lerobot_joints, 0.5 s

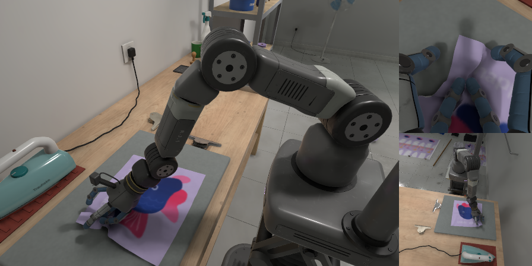R joints -24 61 98 155 25 -33, 499 260 40, 55 44 -71, 6 -86 -50, 43, tips 0 -48 123, 47 0 123, 0 9 124, -9 0 124. Torso joints 328. Camera 140 502 585, 30 -74 -60, -92 -40 3
{"j1.pos": -24.2, "j2.pos": 61.1, "j3.pos": 97.7, "j4.pos": 155.2, "j5.pos": 25.1, "j6.pos": -32.8, "grip.pos": 34, "thumb_x.pos": 0.0, "thumb_y.pos": -47.6, "thumb_z.pos": 122.9, "index_x.pos": 47.5, "index_y.pos": 0.0, "index_z.pos": 123.1, "middle_x.pos": 0.0, "middle_y.pos": 8.9, "middle_z.pos": 124.2, "ring_x.pos": -8.6, "ring_y.pos": 0.0, "ring_z.pos": 124.0, "t1.pos": 328.4}

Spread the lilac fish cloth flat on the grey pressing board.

{"j1.pos": -24.3, "j2.pos": 61.7, "j3.pos": 94.4, "j4.pos": 152.9, "j5.pos": 22.7, "j6.pos": -30.2, "grip.pos": 39, "thumb_x.pos": 0.0, "thumb_y.pos": -36.6, "thumb_z.pos": 122.9, "index_x.pos": 37.5, "index_y.pos": 0.0, "index_z.pos": 123.1, "middle_x.pos": 0.0, "middle_y.pos": 28.5, "middle_z.pos": 123.7, "ring_x.pos": -28.1, "ring_y.pos": 0.0, "ring_z.pos": 123.5, "t1.pos": 328.4}
